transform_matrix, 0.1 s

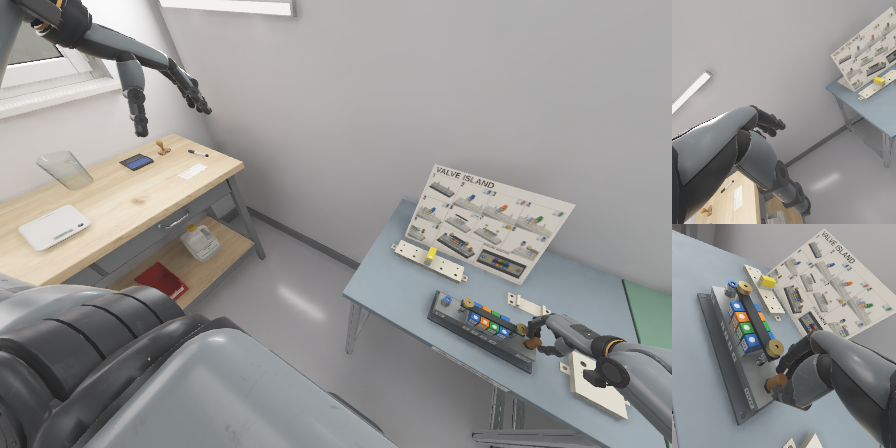R 536 -326 84, 0 -1 -100, 83 56 -1, 16, tips 17 30 124, 25 63 125, 6 63 125, -13 40 66. L 330 509 553, 0 0 -100, -100 0 0, 96, tips 17 13 122, 29 -106 123, 6 -107 125, -18 -107 121. Base. Camera 119 41 719, 58 35 -73, 51 -86 0
right matrix: -0.558 0.830 -0.004 0.536 0.830 0.558 -0.007 -0.326 -0.003 -0.007 -1.000 0.084; gripper: 0.016; thumb: 0.017 0.030 0.124; index: 0.025 0.063 0.125; middle: 0.006 0.063 0.125; ring: -0.013 0.040 0.066
left matrix: 0.000 -1.000 0.000 0.330 -1.000 0.000 0.000 0.509 0.000 0.000 -1.000 0.553; gripper: 0.096; thumb: 0.017 0.013 0.122; index: 0.029 -0.106 0.123; middle: 0.006 -0.107 0.125; ring: -0.018 -0.107 0.121
base: 0.000 0.000 0.000

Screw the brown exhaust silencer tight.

right matrix: -0.451 0.893 -0.004 0.536 0.893 0.451 0.001 -0.325 0.002 -0.003 -1.000 0.085; gripper: 0.000; thumb: 0.019 0.052 0.115; index: 0.025 0.054 0.121; middle: 0.006 0.053 0.120; ring: -0.013 0.040 0.064
